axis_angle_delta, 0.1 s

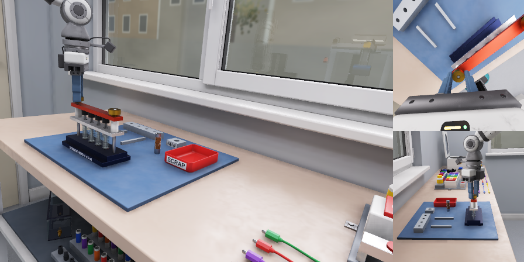R 451 -143 155, 0 0 -100, -59 -81 0, 29. Base. Camera 68 -847 284, 78 57 -26, 61 -79 10

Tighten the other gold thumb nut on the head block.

position: 0.0 0.0 0.0; rotation: 0.02 -0.01 -1.00 22.0; gripper: 0.0
base: 0.0 0.0 0.0
